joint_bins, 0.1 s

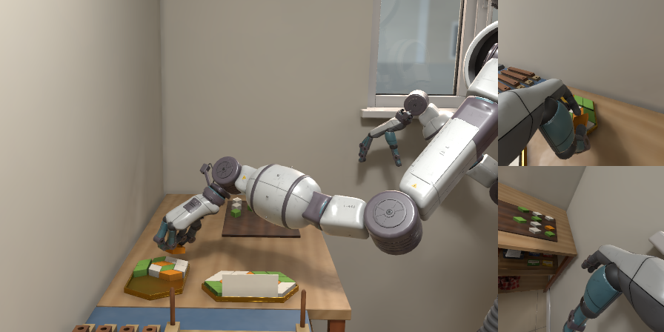R joints 15 26 6 132 25 -98 13, 528 -315 1004, 0 -1 -100, 100 0 0, 119, tips 21 -14 152, 30 130 154, 6 130 155. L joints 31 39 -9 83 6 -76 91, 746 601 876, 37 -9 -93, -19 -98 2, 13, tips 24 -34 134, 26 -79 135, 9 -56 79. Torso joints 554. Base. Camera -196 1636 1384, 55 -81 -20, -83 -56 1

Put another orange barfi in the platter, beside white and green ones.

128 128 128 128 128 128 128 255 128 128 128 128 128 128 128 128 128 132 128 130 117 125 130 132 0 128 128 128 128 128 128 128 128 128 128 128 128 128
